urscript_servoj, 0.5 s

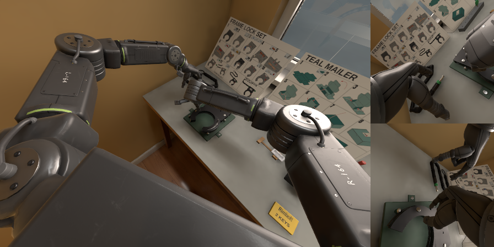R joints 76 -7 -98 70 42 -74 64, 535 140 854, 3 -23 -97, 94 35 -5, 12, tips 12 22 104, 13 57 106, 5 37 62, -9 34 56, -18 33 50. L joints 91 44 -110 75 107 -35 -17, 633 221 892, 0 0 -100, -76 65 0, 81, tips 13 11 103, 20 -89 104, 6 -90 105, -9 -33 55, -18 -33 50. Torso joints 712. Base. Camera 118 30 1368, 49 22 -84, 40 -91 0
servoj([1.3255, -0.1292, -1.7140, 1.2261, 0.7336, -1.2875, 1.1115]) # right
rq_move(216) # right
set_thumb([0.012, 0.022, 0.104]) # right
set_index([0.013, 0.057, 0.106]) # right
set_middle([0.005, 0.037, 0.062]) # right
set_ring([-0.009, 0.034, 0.056]) # right
set_little([-0.018, 0.033, 0.050]) # right
servoj([1.5809, 0.7676, -1.9266, 1.3062, 1.8618, -0.6061, -0.3037]) # left
rq_move(0) # left
set_thumb([0.013, 0.011, 0.103]) # left
set_index([0.020, -0.089, 0.104]) # left
set_middle([0.006, -0.090, 0.105]) # left
set_ring([-0.009, -0.033, 0.055]) # left
set_little([-0.018, -0.033, 0.050]) # left
set_torso([0.712])
set_base([0.000, 0.000, 0.0000])

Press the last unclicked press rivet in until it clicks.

servoj([1.2988, -0.1702, -1.7211, 1.1615, 0.7184, -1.2711, 1.1117]) # right
rq_move(214) # right
set_thumb([0.013, 0.021, 0.105]) # right
set_index([0.012, 0.057, 0.106]) # right
set_middle([0.005, 0.037, 0.061]) # right
set_little([-0.018, 0.033, 0.051]) # right
set_thumb([0.012, 0.011, 0.103]) # left
set_base([0.000, 0.000, -0.0004])
